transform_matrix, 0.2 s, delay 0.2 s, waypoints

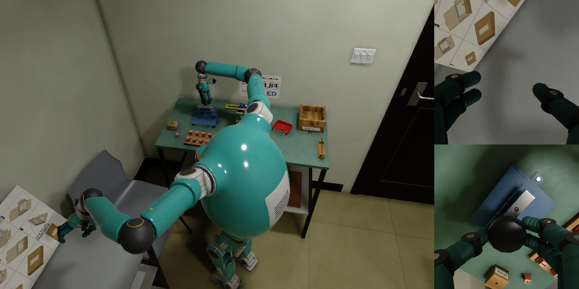R 517 -431 144, 0 0 -100, -92 39 0, 35, tips 0 -26 145, 12 25 146, -12 25 146. L 340 596 225, 36 43 -83, -33 -78 -54, 60, tips 0 40 145, 12 -38 147, -12 -38 146. Base. Camera -471 708 1257, 44 -55 -70, -81 -59 -4
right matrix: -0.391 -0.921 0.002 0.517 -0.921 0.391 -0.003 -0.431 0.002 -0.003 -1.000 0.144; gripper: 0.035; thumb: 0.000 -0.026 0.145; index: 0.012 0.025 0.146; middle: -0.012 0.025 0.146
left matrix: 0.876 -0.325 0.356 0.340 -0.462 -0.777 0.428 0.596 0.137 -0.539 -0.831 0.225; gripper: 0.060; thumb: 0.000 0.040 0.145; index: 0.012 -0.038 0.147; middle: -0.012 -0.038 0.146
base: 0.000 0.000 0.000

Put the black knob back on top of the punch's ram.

right matrix: -0.398 -0.917 0.003 0.516 -0.917 0.398 -0.004 -0.433 0.003 -0.005 -1.000 0.142; gripper: 0.020; thumb: 0.000 -0.001 0.136; index: 0.012 0.004 0.139; middle: -0.012 0.004 0.139
left matrix: 0.878 -0.321 0.356 0.341 -0.458 -0.778 0.429 0.597 0.139 -0.540 -0.830 0.224; middle: -0.012 -0.037 0.146
